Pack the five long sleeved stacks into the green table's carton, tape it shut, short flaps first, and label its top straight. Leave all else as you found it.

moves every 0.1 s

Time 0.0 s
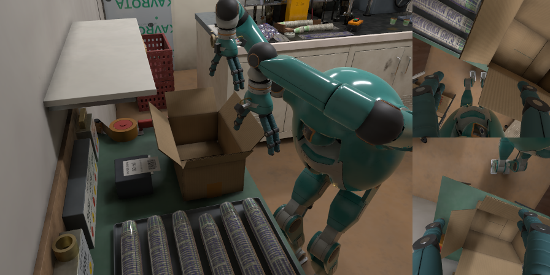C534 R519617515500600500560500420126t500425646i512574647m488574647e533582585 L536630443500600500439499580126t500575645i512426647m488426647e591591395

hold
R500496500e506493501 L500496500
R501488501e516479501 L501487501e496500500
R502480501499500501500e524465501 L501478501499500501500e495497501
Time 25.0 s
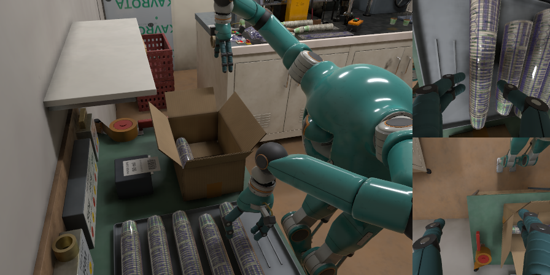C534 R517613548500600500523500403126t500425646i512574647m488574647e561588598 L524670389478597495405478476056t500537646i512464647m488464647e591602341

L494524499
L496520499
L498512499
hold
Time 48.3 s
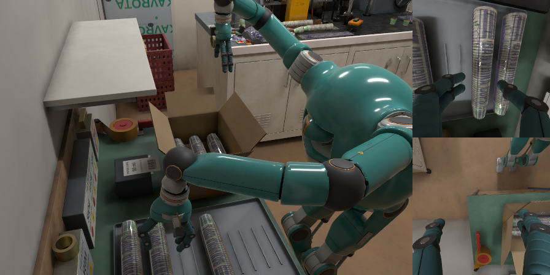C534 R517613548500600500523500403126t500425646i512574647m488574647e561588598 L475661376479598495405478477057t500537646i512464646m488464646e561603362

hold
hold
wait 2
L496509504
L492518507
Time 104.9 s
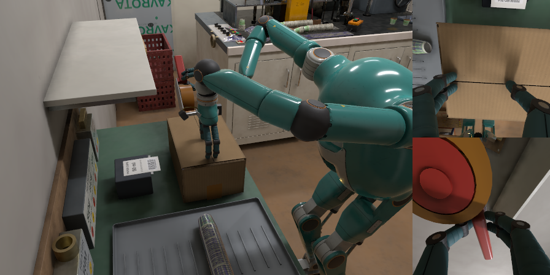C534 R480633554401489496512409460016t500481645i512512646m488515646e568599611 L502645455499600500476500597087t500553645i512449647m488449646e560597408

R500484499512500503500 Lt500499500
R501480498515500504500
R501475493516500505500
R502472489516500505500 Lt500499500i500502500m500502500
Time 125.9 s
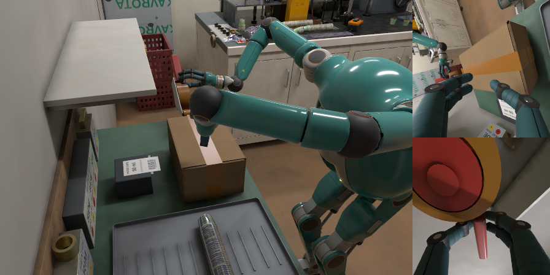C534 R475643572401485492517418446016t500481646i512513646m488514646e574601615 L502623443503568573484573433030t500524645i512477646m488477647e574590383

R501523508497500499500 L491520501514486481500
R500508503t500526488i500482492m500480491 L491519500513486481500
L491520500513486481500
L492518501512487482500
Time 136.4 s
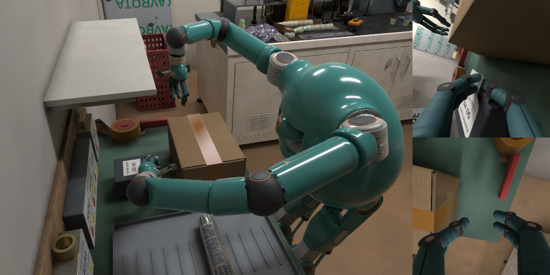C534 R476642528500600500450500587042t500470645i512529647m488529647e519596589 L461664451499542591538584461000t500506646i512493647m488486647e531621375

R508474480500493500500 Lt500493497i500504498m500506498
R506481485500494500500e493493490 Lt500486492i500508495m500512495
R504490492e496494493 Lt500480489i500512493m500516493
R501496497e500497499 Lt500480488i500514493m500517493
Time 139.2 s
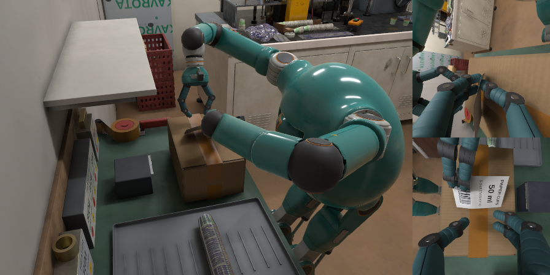C534 R494634485506591459405492469042t500470645i512529647m488529647e510598580 L509639471504553585519583447000t500503644i512493646m488489646e548591360

R505503484497491501500 L502518499
R504500491498494501500 L500510499
R502501495 L500507499
R501500497499498500500
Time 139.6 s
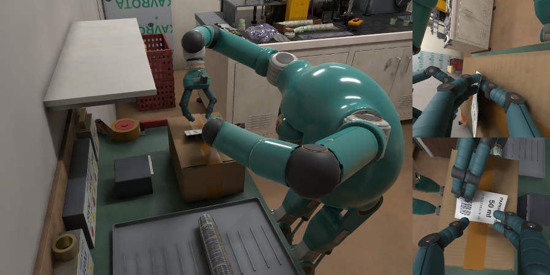C534 R495635482507590458408490462042t500470645i512529647m488529647e507599577 L510644470504553585519583447000t500503644i512493646m488489646e547594360

L500502500
L500501500
hold
hold
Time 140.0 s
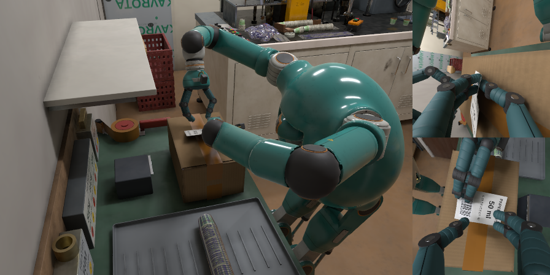C534 R495635481508590457408490461042t500470645i512529647m488529647e507599577 L510644470504553585519583447000t500503644i512493646m488489646e547594360

L501500501500498500500
R501502499 L502500501500497500500
R505508497 L502500502500497500500
R509515495 L501500502500497500500
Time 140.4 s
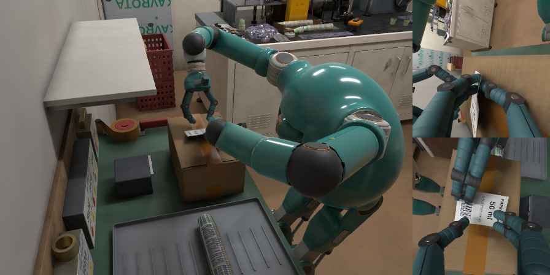C534 R497637480508590457408490462042t500470645i512529647m488529647e507600577 L510644471500553585521583448000t500503644i512493646m488489646e548593360

R508519494 L501500502
R505520495 L500500502500499500500
R502516497500501500500 L499500502
R501510499 L500500502
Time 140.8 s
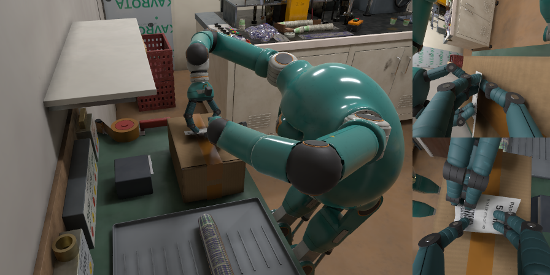C534 R499644478508590457408490462041t500471645i512529646m488529647e506603576 L510644472499553585522583448000t500504645i512493646m488491646e548592360

R500507501 Lt500484491i500515493
R500507501 Lt500481489i500517491m500512494
R499507501t500498501 Lt500479487i500519489m500514493
R499508501 Lt500478486i500520489
hold
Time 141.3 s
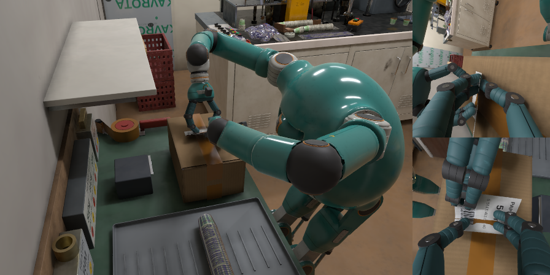C534 R499644478508590457408490463041t500471645i512529646m488529647e506603576 L510644472499553585522583448000t500504644i512493646m488491645e548592360

Ri500499501
Rt500497502
hold
Lt500483491i500516492m500511495
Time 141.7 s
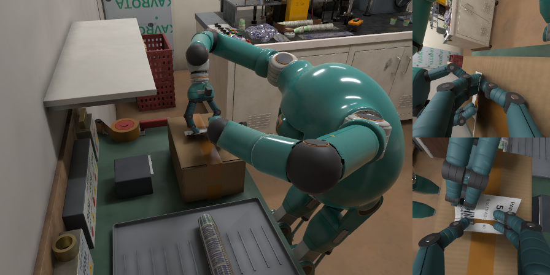C534 R499644478508590457408490463041t500471645i512529647m488529647e506603576 L510644472499553585522583448000t500504644i512493646m488491645e548592361

Lt500494498i500506498m500504499
Rt500496502 Lt500501500i500499500m500499500
Lt500502500i500498500m500498500
Lt500503500i500497500m500497500
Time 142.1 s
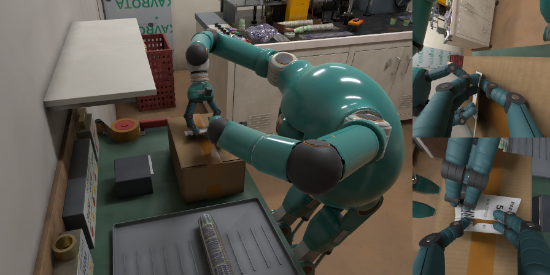C534 R499644479508590457408491462041t500471645i512529647m488529647e506603576 L510644472499553585522583448000t500505645i512491646m488490646e548592360

Rt500495502 Lt500504500i500496500m500496500
Lt500511500i500494500m500495500
Lt500513500i500496500m500497500
L500502500500500500500t500514501m500499501
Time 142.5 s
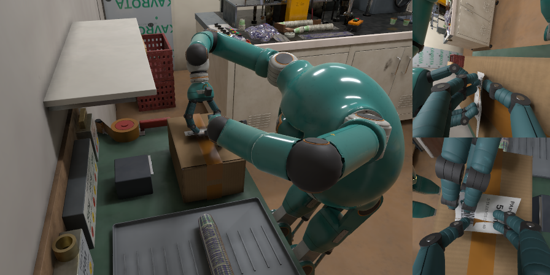C534 R499644479508590457408491462040t500471645i512529647m488529647e506603576 L510643472499553585521583448009t500512644i512486646m488485646e548591361

Rt500494502 Lt500512501
L500504498t500511501
Rt500493502 L500504498498500499500t500509501
L500504499495500498500
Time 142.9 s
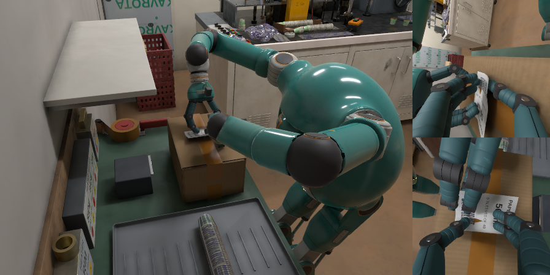C534 R499644479509590457408491462040t500471645i512529647m488529647e506603576 L510643472499556583522581445015t500518644i512486646m488485647e547589362

L500502500494500498500t500506502
Rt500493502 L500500500493500497500
Rt500493502 L500499500492500497500
L499500499493500498500t500505502
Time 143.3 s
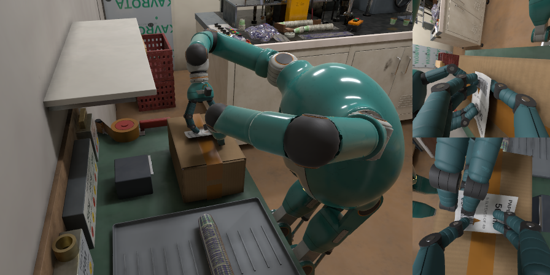C534 R499644478509590457408491462041t500471646i512529647m488529647e505603576 L510642473501565576524574437017t500520645i512486646m488485647e546582367

Rt500493502 L500500498496500499500t500503502
L500501496
Rt500492502 L501501494t500502501
Rt500492501i500500499 L501501492t500502501
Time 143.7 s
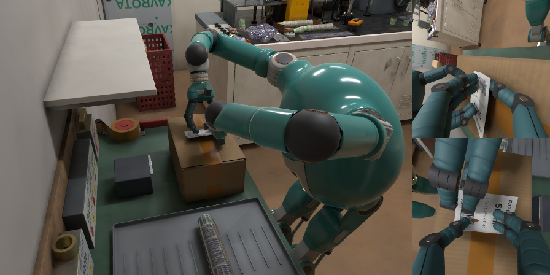C534 R499644478509590457408491463041t500470646i512529647m488529647e505603576 L510643472501566575524572436016t500518646i512486646m488485647e547580367

L502499488t500502501
L504497483t500502500
Ri500501500 L506493476
L507490473t500498499
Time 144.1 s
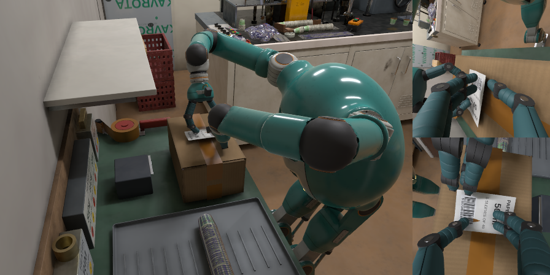C534 R499644478508590457408491463042t500470645i512529646m488529647e505603576 L512641464501566575525572435017t500520647i512486646m488485647e552581362

L513487469t500497499
Rt500493502 L518485466t500497499
L521484466
L520485468
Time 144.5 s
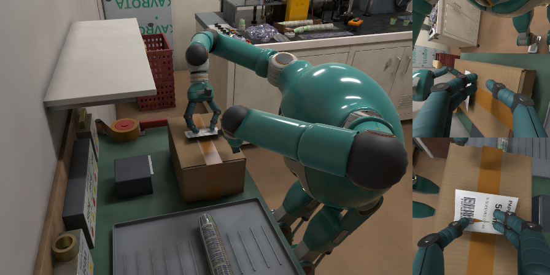C534 R499644478508590457408491463042t500470645i512529646m488529647e506603576 L520634449501566575525572436014t500517646i512486646m488485647e567581352

L515489475
L510493483
L504496491
hold
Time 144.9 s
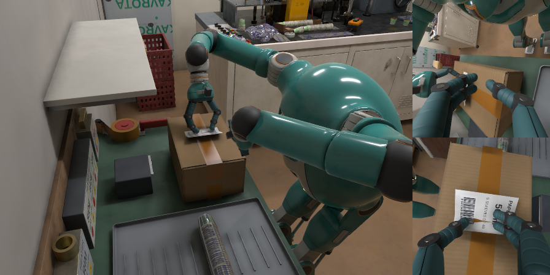C534 R499644478508590457408491463042t500470645i512529646m488529647e506603576 L524631443501566575525572435014t500517646i512486646m488485647e577583347

hold
L499501501
Rt500493503
hold
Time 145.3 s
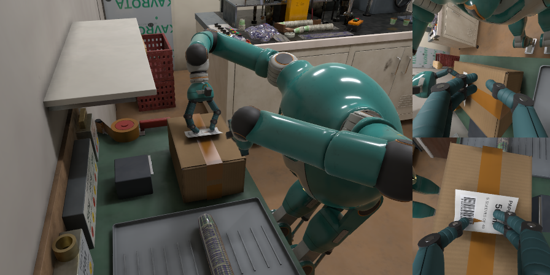C534 R499644478508590457408491463042t500470645i512529646m488529647e505603576 L524631443501566575525572435014t500517646i512486646m488485647e577583347

hold
Rt500493502
hold
Rt500494501
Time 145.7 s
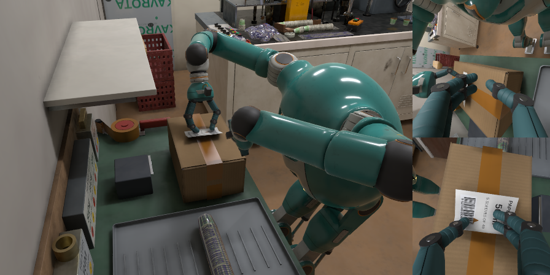C534 R499644478508590457408491463042t500470646i512529646m488529647e506603576 L524631443501567575525572435014t500517646i512486646m488485647e577583347

hold
hold
hold
R497508498504501502500
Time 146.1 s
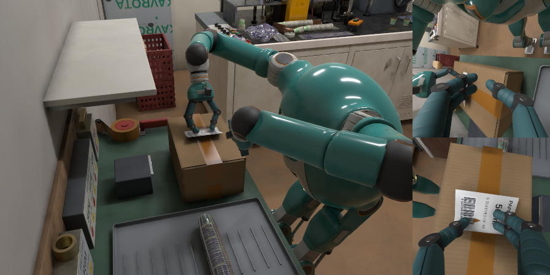C534 R499644478508590457408491463042t500470645i512529646m488529647e505603576 L524631443501567575525572435014t500517646i512486646m488485647e577583347

R494507495509503502500
R492507491513506503500 L499501500
R491506488515507503500t500498501
R494506484516508503500t500502501
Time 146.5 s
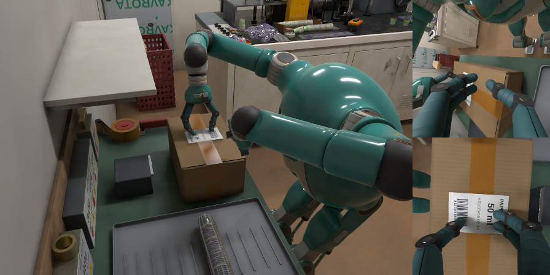C534 R496644475505597476405497468049t500462647i512529646m488528646e500600565 L524631443501567575525572435014t500517646i512486646m488485647e577583347

R497505482516508504500t500503500i500498500m500498500
R499504482515508504500t500515497i500490498m500491498e490487457
R501504484514507503500t500525492i500482495m500483495e494486460
R506503490510505502500t500526491i500483495m500484495e497490472
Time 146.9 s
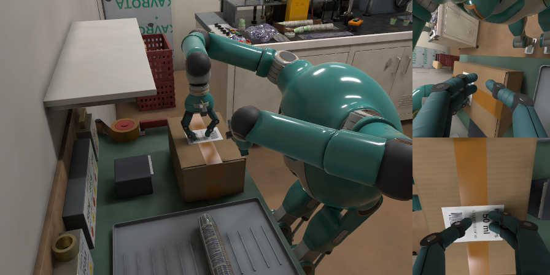C534 R496645469501600497403500478020t500480642i512517644m488517644e495595546 L524631443501567575525572435014t500517646i512486646m488485647e577582347

R511501497505503502500t500495502i500509502m500509502
R515501503502501501500i500515504
R515499507
R508501512t500491502i500510502
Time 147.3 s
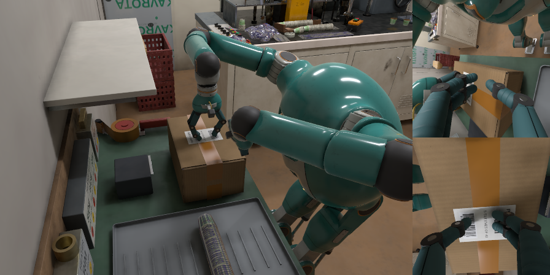C534 R502645470500600500402500479037t500473645i512528646m488528646e495593544 L524631443501567575525572435014t500517646i512486646m488485647e577583347

R500502517i500506501
R496502520t500494501
R496501519i500502500
R497491514
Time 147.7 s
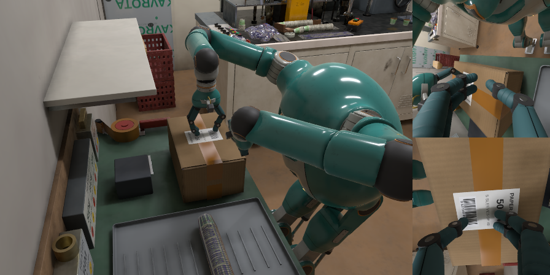C534 R501645478500600500402500479045t500468646i512531647m488529647e497593551 L524631443501567575525572435014t500517646i512486646m488485647e577583347

R497480510498500500500i500499500
R496471509492499500500t500502500i500498500
R495468511487498500500 L500500500
R494468513484498500500i500498500
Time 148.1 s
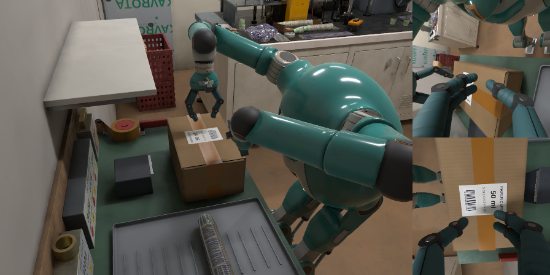C534 R499634481500599489402497478044t500468646i512530647m488529647e501591561 L524631443501566575525572435014t500517646i512486646m488485647e577583347

R494471512484498500500
R496478508488499500500
R497486505492499500500t500501499
R498492502496499500500
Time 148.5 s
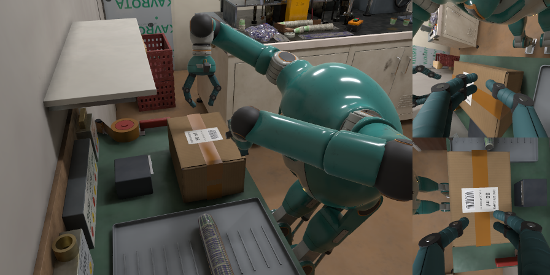C534 R497623485499595470403492477042t500470646i512529647m488529647e506591572 L524631443501566575525572435014t500517646i512486646m488485647e577583347

R499496502498500500500
R500498501498500500500
hold
hold
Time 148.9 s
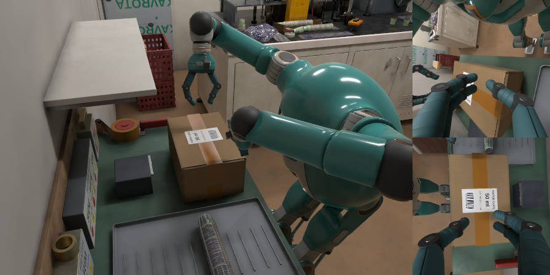C534 R497622485499595468403491477042t500470645i512529647m488529647e507591574 L524631443501567575525572435014t500517646i512486646m488485647e577583347

hold
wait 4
R499496507t500491500i500509500m500509500 L502495494t500508500i500491500m500491500
R499492515t500486500i500514500m500514500 L504489487t500515500i500484500m500484500
R499489520 L505484484
